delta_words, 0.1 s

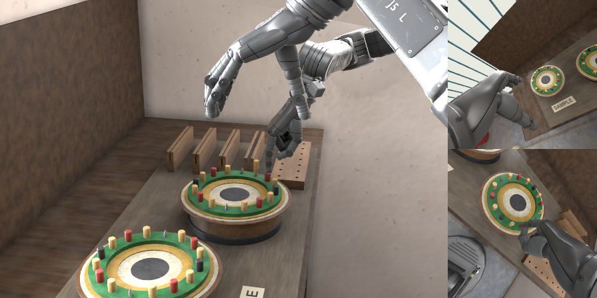R 160 484 1103, 34 94 0, -94 33 4, 0, tips 33 78 94, 28 111 121, 5 40 64, -10 37 59, -22 37 55. L 47 225 681, 0 100 0, 98 0 -21, 96, tips 15 12 123, 21 -106 124, 4 -106 125, -13 -107 122, -28 -104 102. Base. Camera 620, 0 39 92, 100 0 0

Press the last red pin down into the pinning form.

R right 2 down 6 away 1 tipright 3i501497501m500500500r500500500l500500500 L left 1 tipaway 0 B500500500
